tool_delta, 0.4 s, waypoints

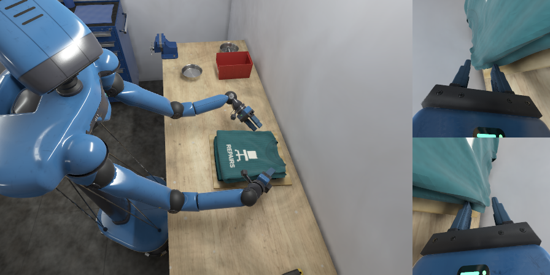R 340 1022 517, 61 41 68, 27 -91 30, 47. L 314 1021 813, 68 41 -61, -30 91 27, 47. Base. Camera 1991, 2 81 58, 100 -3 0

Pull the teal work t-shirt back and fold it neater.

R501502508500500500501 L499498506 B500500500
